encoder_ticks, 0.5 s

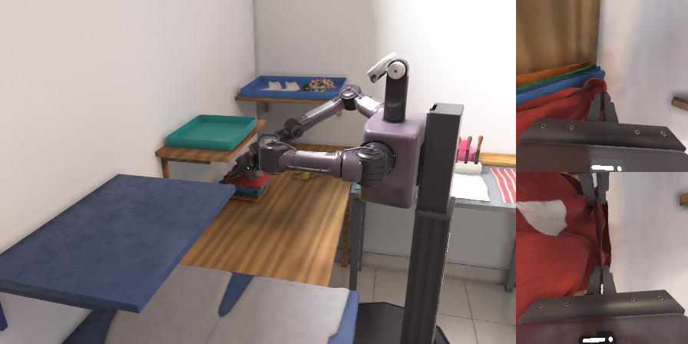R joints 107 38 -127 88 -13 -12 -148, 723 -123 889, 76 35 -55, 55 12 83, 3. L joints 92 14 -100 80 -51 -47 60, 701 3 889, 83 1 -55, 55 12 83, 5. Torso joints 610. Base. Camera -209 1468 1624, 44 -81 -39, -89 -46 -3
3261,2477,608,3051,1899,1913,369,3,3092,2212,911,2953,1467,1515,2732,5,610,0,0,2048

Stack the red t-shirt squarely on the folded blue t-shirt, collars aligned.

3260,2477,608,3051,1899,1913,369,2,2969,2240,1072,2956,1493,1418,2565,5,610,0,0,2048
